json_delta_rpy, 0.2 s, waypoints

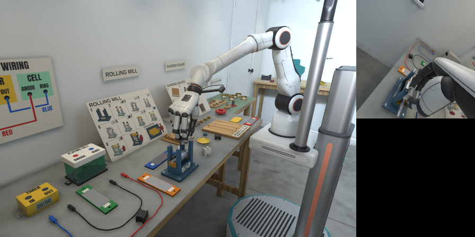R 283 601 146, -1 5 -100, -12 99 5, 22, tips 21 44 176, 34 87 178, 9 88 178, -14 61 79, -31 60 72. Base. Camera -262 1239 527, 64 -69 -33, -73 -68 0

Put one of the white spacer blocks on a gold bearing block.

{"arm": {"position": {"x": -0.1, "y": 0.4, "z": -36.8}, "rotation": {"roll": 0.1, "pitch": 0.0, "yaw": 0.0}, "grip": 0.06, "thumb": {"thumb_x": 1.5, "thumb_y": 13.2, "thumb_z": -3.2}, "index": {"index_x": -0.7, "index_y": -7.7, "index_z": -1.7}, "middle": {"middle_x": -0.3, "middle_y": -4.4, "middle_z": -1.8}, "ring": {"ring_x": -0.5, "ring_y": -0.3, "ring_z": -0.3}, "little": {"little_x": 0.6, "little_y": 0.0, "little_z": -0.1}}, "base": {"forward": 0.7, "left": -0.7, "turn_left": 0.0}}
